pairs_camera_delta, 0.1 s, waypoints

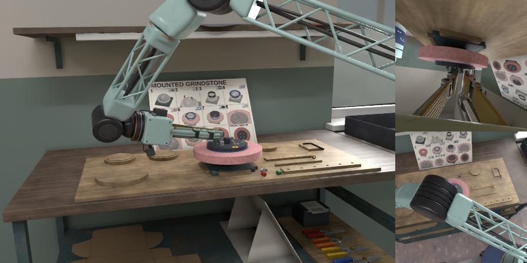R 50 10 1181, 91 10 40, -37 -19 91, 19. Base. Camera 381, -3 -98 -21

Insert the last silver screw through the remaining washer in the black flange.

position x=+0 y=-19 z=-4 rotation rx=-0.2 ry=-0.1 rz=+0.7 | base forward=+0 left=+0 turn_left=+0.0
